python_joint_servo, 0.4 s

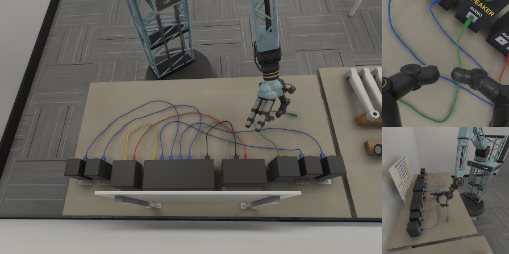R joints -3 52 11 112 44 -35 45, 819 77 103, 66 -18 -73, -2 -98 22, 15, tips 0 -20 158, 30 125 157, 0 18 160, -30 123 158. Torso joints 569. Base. Camera 992 -383 976, -36 14 -92, 53 85 -7
arm.servo_j([-0.054, 0.915, 0.195, 1.954, 0.774, -0.604, 0.785])
arm.gripper.move(0.015)
arm.move_thumb(0.000, -0.020, 0.158)
arm.move_index(0.030, 0.125, 0.157)
arm.move_middle(0.000, 0.018, 0.160)
arm.move_ring(-0.030, 0.123, 0.158)
torso.move(0.569)
base.move(0.000, 0.000, 0.000)

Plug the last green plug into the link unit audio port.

arm.servo_j([0.155, 0.962, 0.378, 1.964, 0.223, -0.489, 0.815])
arm.move_thumb(0.000, -0.021, 0.158)
arm.move_index(0.030, 0.124, 0.157)
arm.move_ring(-0.030, 0.124, 0.158)
